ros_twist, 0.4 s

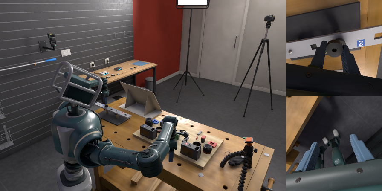R 417 -315 225, 0 0 -100, -31 -95 0, 64. L 416 645 147, 1 1 -100, 4 100 1, 31. Base. Camera -145 -1018 969, 46 79 -40, 86 -51 -1

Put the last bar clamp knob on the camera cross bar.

right_twist: {linear: {x: 0.000, y: 0.000, z: 0.000}, angular: {x: 0.00, y: 0.00, z: 0.00}}
right_gripper: {position: 0.064}
left_twist: {linear: {x: 0.000, y: 0.000, z: 0.000}, angular: {x: 0.00, y: 0.00, z: 0.00}}
left_gripper: {position: 0.000}
cmd_vel: {linear: {x: 0.029, y: 0.026}, angular: {z: 0.040}}
